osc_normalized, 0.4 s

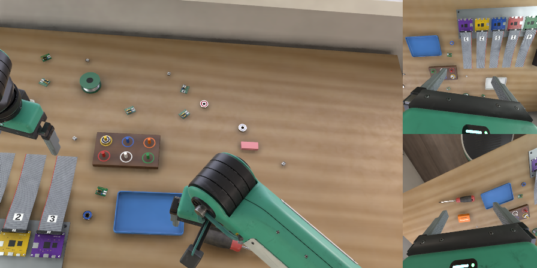R 422 -270 224, 0 0 -100, 0 100 0, 110. L 489 108 238, 0 0 -100, 0 100 0, 110. Base. Camera 208 -260 966, 47 6 -88, 25 -97 6

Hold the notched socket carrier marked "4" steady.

[-0.009, 0.017, 0.008, -0.004, 0.000, 0.000, -1.00, -0.009, 0.018, 0.003, -0.004, 0.000, 0.000, -1.00, 0.039, -0.057, -0.017]
